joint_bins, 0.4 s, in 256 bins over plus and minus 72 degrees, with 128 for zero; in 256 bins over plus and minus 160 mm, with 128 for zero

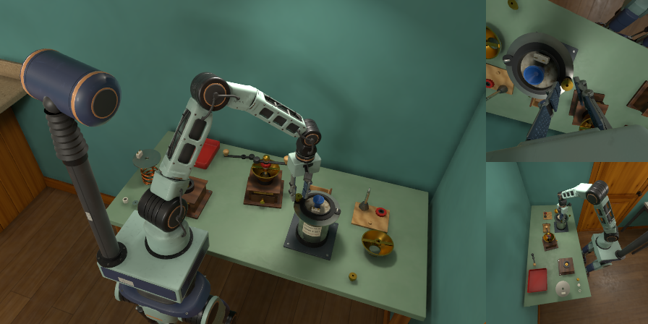R joints 16 32 -36 103 23 53 82, 381 -334 214, 0 1 -100, -59 81 1, 34. Torso joints 415. Base. Camera -604 -461 1274, 69 24 -68, 33 -94 1

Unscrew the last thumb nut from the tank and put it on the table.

115 134 109 129 141 132 198 32 128 128 128 128
